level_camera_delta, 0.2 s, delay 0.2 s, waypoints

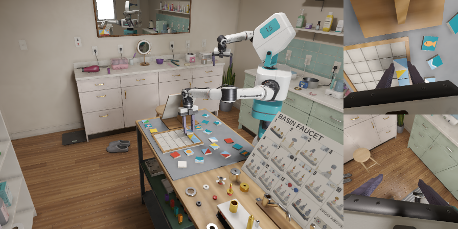R 435 513 1971, 19 87 46, 93 0 -38, 128. L 123 804 1366, 7 98 -16, 92 0 39, 46. Base. Camera 850, 0 45 89, 100 -1 0

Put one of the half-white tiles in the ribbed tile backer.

R499500499499499500500 L502504500500498500490 B500500500
